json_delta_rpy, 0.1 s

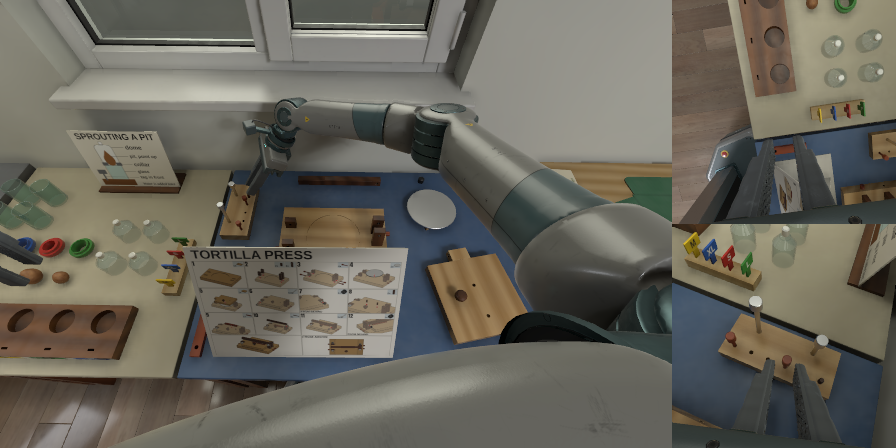R 699 88 106, -1 58 -82, 100 0 -1, 23. L 404 391 348, 0 0 -100, 96 -26 0, 23. Base. Head -14 57. Camera 124 -14 739, 52 -14 -84, -25 -97 0

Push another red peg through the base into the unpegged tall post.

{}
